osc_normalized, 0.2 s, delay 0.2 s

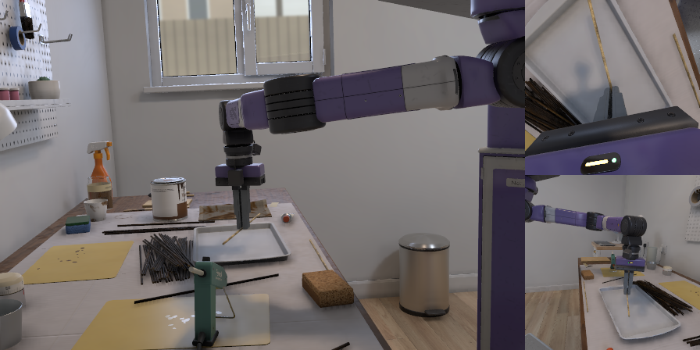R 381 -599 61, -1 1 -100, -43 90 1, 3. Camera 1323 299 369, -74 -65 -15, -66 75 -4

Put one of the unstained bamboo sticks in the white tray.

[0.007, -0.036, -0.024, -0.001, 0.000, -0.009, 1.00]
